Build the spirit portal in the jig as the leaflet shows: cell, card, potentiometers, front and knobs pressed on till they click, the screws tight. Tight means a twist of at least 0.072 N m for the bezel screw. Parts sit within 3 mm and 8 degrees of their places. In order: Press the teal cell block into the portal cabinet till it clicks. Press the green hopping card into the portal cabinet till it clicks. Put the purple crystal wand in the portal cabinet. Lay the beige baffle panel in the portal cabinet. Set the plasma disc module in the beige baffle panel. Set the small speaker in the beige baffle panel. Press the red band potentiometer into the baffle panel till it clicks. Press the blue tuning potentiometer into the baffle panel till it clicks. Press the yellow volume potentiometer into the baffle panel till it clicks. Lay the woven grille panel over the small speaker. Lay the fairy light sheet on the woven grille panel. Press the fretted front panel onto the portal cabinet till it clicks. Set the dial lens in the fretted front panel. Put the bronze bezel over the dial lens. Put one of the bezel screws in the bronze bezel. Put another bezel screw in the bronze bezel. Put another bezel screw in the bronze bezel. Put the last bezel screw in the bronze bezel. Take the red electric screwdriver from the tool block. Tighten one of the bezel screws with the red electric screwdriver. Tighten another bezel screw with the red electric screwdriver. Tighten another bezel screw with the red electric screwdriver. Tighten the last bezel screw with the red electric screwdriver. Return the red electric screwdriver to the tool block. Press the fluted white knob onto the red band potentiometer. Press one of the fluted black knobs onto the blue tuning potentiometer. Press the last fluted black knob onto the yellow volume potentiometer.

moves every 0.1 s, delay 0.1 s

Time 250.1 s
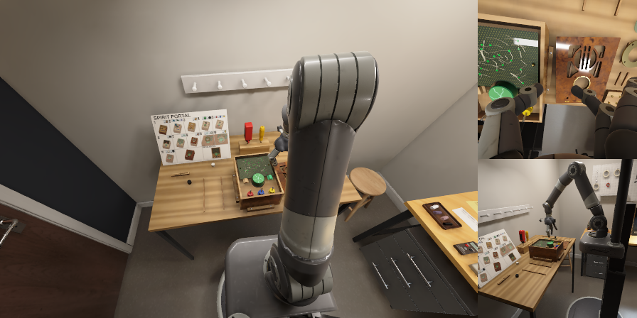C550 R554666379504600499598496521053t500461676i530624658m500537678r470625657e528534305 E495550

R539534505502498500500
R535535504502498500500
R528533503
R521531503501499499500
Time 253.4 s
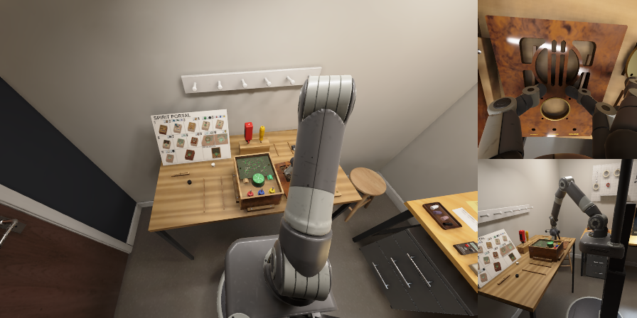C550 R578700383504600501597496525033t500468674i530620661m500525675r470621660e543553331 E495550

R502505500t500493503m500511503
R501507500t500489505i500506495m500514504
R501508500500500499500t500489505
Rt500489504m500501500
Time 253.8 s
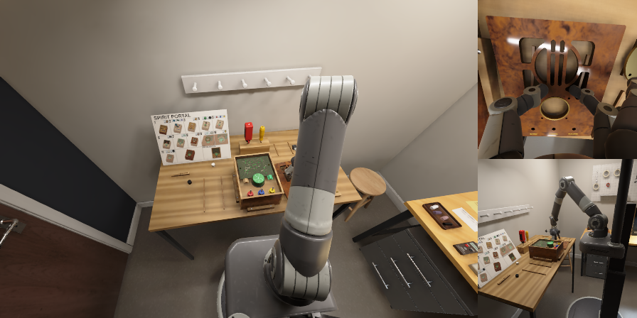C550 R578700383503600501597497525042t500470674i530625657m500535679r470624657e544553331 E495550

Rt500489504m500497499
Rt500492503
Rt500497501
Rt500500499m500495500
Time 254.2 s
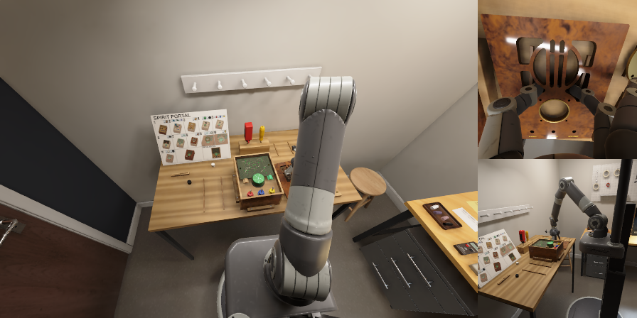C550 R578701383503600501597497525051t500460678i530625657m500534679r470624657e544553331 E495550

Rt500503499m500494500
Rt500503499m500494500
Rt500502499m500494500
Rt500510497i500499501m500488496r500499501
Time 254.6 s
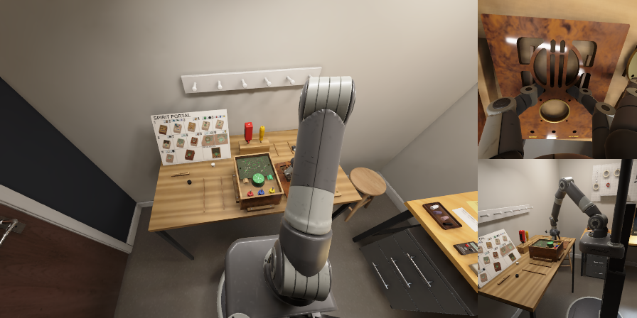C550 R578701383504600501597496525044t500461677i530625657m500529679r470624657e544554331 E495550

Rt500526492i500496503m500466485r500496504
Rt500540484i500493506m500448470r500493505
Rt500542482i500492507m500445466r500492506
Rt500541482i500492506m500444466r500492506
Rt500536486i500492506m500449472r500492505
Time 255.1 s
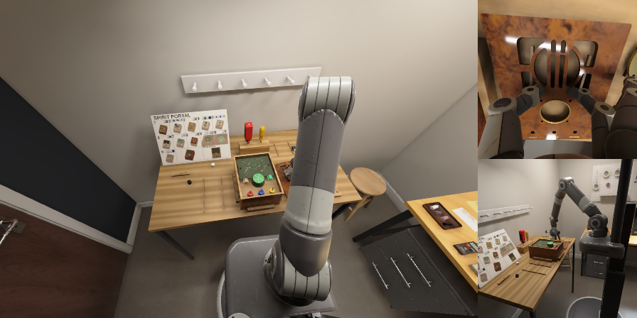C550 R578702383504600501597496525037t500466675i530619662m500526677r470618662e544554332 E495550

Rt500530490i500492506m500456478r500492505
Rt500524492i500492505m500463483r500492505
Rt500519495i500492505m500470489r500492505
Rt500518495i500510492m500471489r500506497
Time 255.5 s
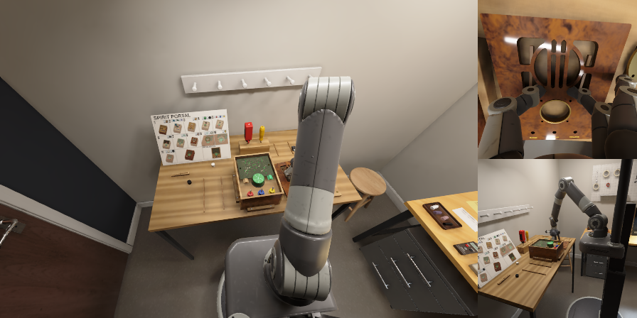C550 R578702383504600501597496525037t500466675i530610669m500527677r470609668e544554332 E495550

Ri500519485r500515490
Ri500520484r500518487
Ri500514488r500515488
Ri500505495r500508493
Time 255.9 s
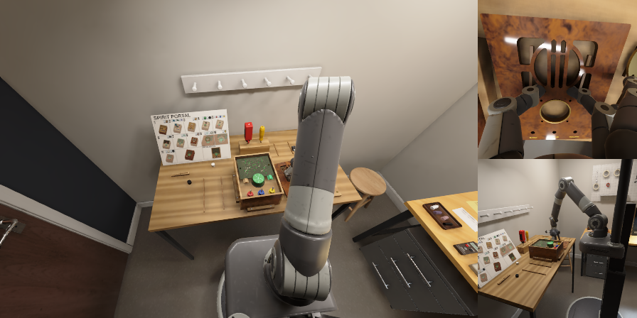C550 R578702383504600501597496525038t500465675i530623659m500527678r470619661e544554332 E495550

Ri500500499r500503497
Ri500498502
hold
hold
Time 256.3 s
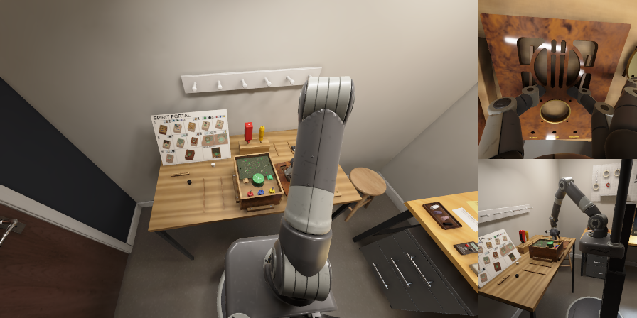C550 R578702383504600501597496525038t500465675i530624658m500527678r470626655e544554332 E495550

hold
R500495500
R500491500
R500487500
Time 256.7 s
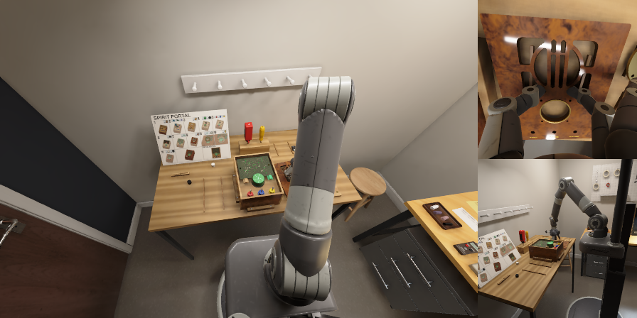C550 R578701383504600501597496525038t500465675i530626656m500527678r470626655e543553331 E495550

R500486499
R500486499
R500488500
hold
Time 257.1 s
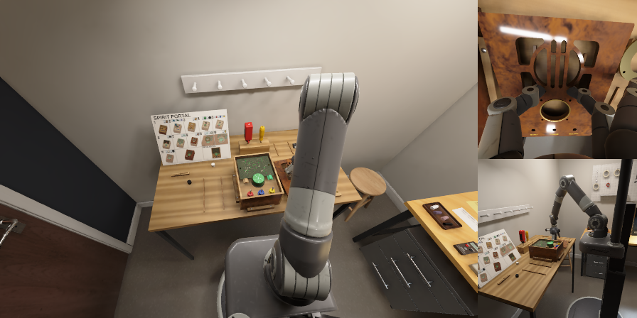C550 R578696383504600502597496525038t500465675i530626656m500527678r470626655e542550328 E495550

hold
hold
hold
hold
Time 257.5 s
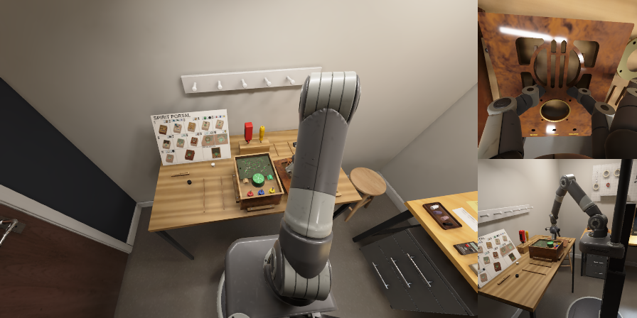C550 R578694383504600501597496525038t500465675i530626656m500527678r470626655e542550327 E495550

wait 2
R500489500
R500478500
R500468500
R500462499
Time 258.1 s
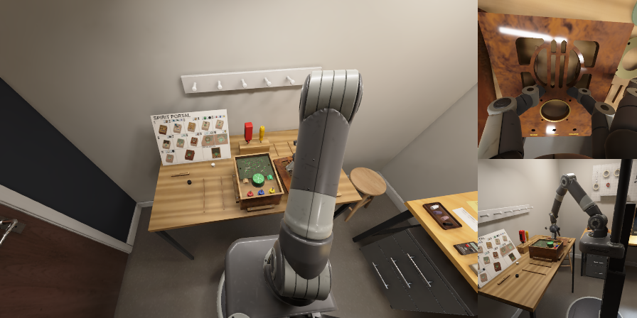C550 R578690383504600502597496525038t500465675i530626656m500527678r470626655e541547325 E495550

R500452500
R497446500
R487447498499501500500
R473455496
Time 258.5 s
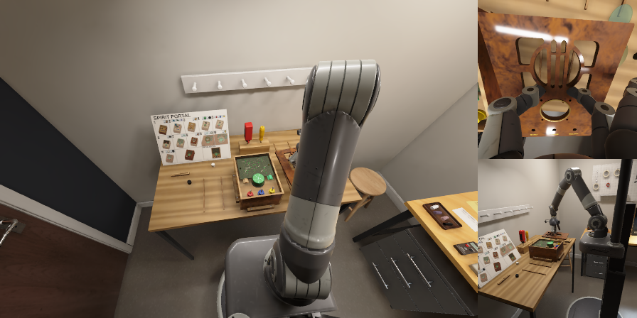C550 R578670383504600502597496525038t500465675i530626656m500527678r470626655e538539314 E495550

R456471494498502500500
R444487492497503499500
R439497492497503499500
R438500492498503500500
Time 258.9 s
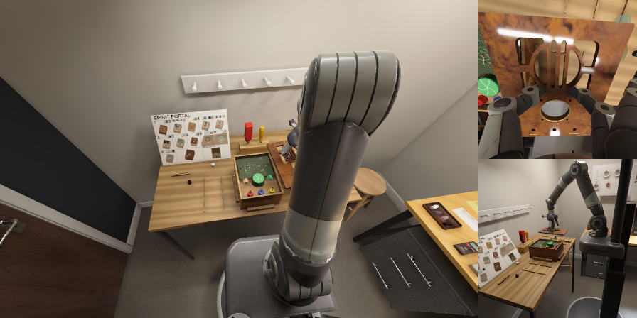C550 R560657380505600500597495522038t500465675i530626656m500527678r470627655e531533302 E495550

R441501492498503500500
R445501492498502500500
R452503493498502500500
R458505494
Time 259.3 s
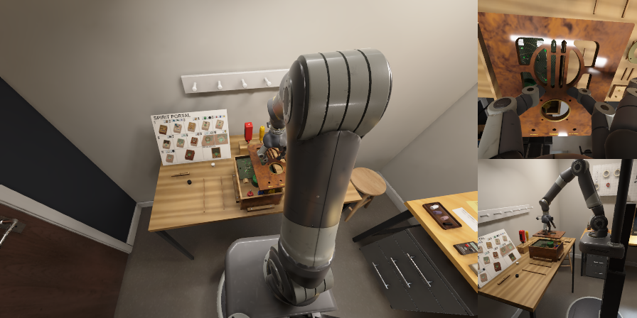C550 R535657376506600498598495518038t500465675i530626656m500527678r470627655e525531297 E495550

R468509496499501501500
R478513497499501501500
R488514498
R496511499
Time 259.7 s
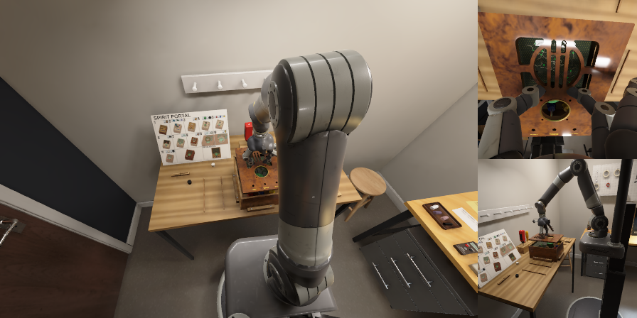C550 R520661374506600496599495516038t500465675i530626656m500527678r470627655e520532299 E495550

R500505500
R500501500
hold
hold
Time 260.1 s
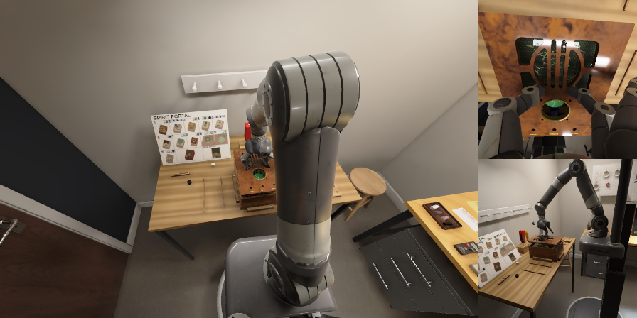C550 R519665374505600496599495516038t500465675i530626656m500527678r470627655e519533300 E495550

hold
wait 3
R501502500
R501504500499500500500
R500504500
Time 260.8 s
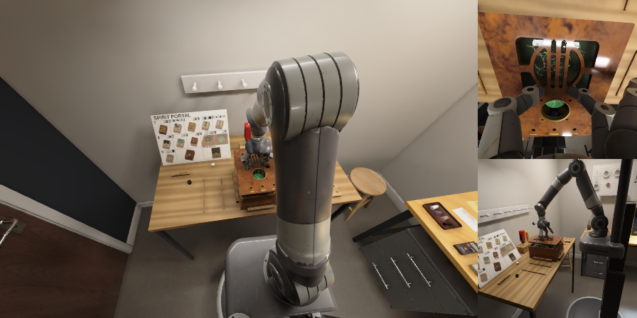C550 R519666374505600496599496516038t500465675i530626656m500527678r470627655e519533301 E495550

R500503500
R500503499
R500504500
R500505500
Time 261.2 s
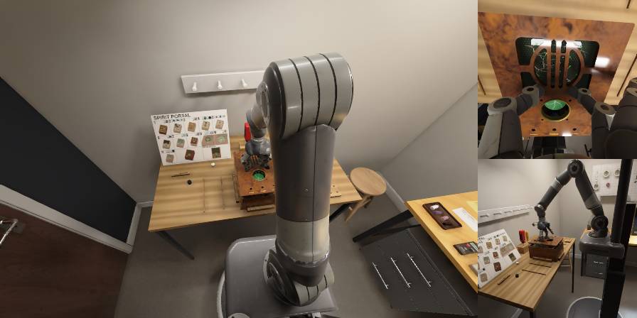C550 R519668374505600495599496516038t500465675i530626656m500527678r470627655e518534302 E495550

R500505500
R500503499
hold
R500499500
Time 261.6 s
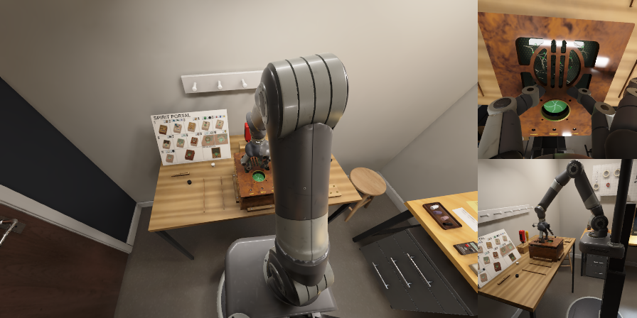C550 R519670374505600495599496516038t500465675i530626656m500527678r470627655e518535303 E495550

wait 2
R500502500
R500505500
R500506500
R500506500
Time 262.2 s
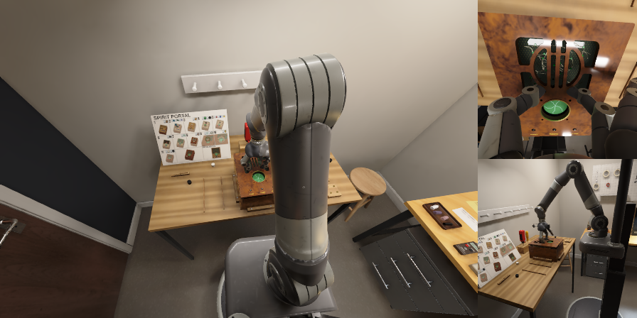C550 R519671374505600495599496516038t500465675i530626656m500527678r470627655e518535304 E495550

R501506500
R501505500
R501506499
R500509499
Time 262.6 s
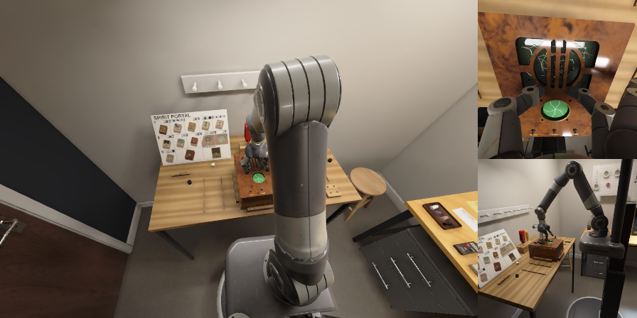C550 R519673374505600496599496516038t500465675i530626656m500527678r470627655e517536306 E495550

R500513499
R500515499
R501515499499500499500
hold
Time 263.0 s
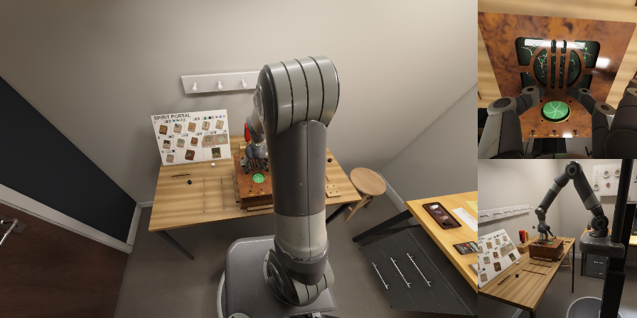C550 R518674375504600496599496515037t500466675i530626656m500527677r470627655e517536307 E495550

hold
R501508499
R501503499
R501499499
R501497499
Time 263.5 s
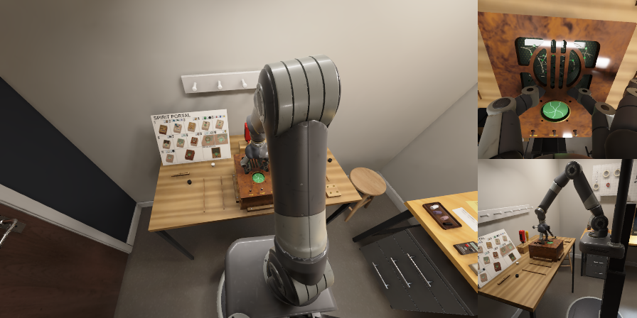C550 R519673374505600495599496516038t500465675i530626656m500526677r470627655e517536306 E495550

R500496499
hold
hold
hold
